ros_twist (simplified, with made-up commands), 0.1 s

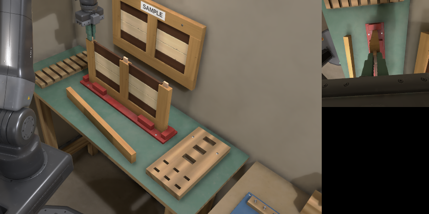R 615 69 259, 0 0 -100, 95 -33 0, 7. Base. Camera -413 -644 973, 70 25 -66, 40 -91 8

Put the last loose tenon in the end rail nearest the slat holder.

twist: {linear: {x: 0.000, y: 0.000, z: 0.000}, angular: {x: 0.00, y: 0.00, z: 0.00}}
gripper: {position: 0.030}
cmd_vel: {linear: {x: 0.000, y: 0.000}, angular: {z: 0.00}}
